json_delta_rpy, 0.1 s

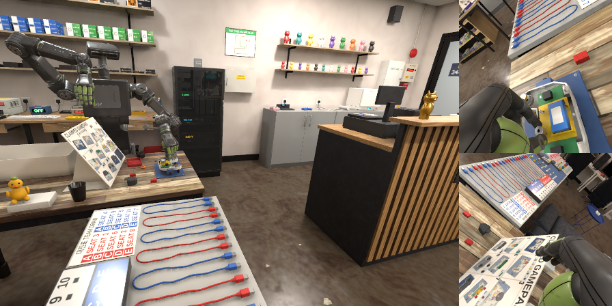R 424 -44 1106, 0 0 -100, 100 0 0, 96, tips 15 -12 123, 21 106 124, 4 106 125, -13 107 122, -28 104 102. L 563 310 809, -1 0 -100, -97 -23 0, 0, tips 15 -36 123, 16 -59 125, 7 -44 64, -10 -41 57, -22 -41 52. Base. Camera 1747 137 1244, -86 40 -32, 41 91 4

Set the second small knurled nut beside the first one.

{"left": {"middle": {"middle_x": 0.0, "middle_y": -0.6, "middle_z": -1.0}}}
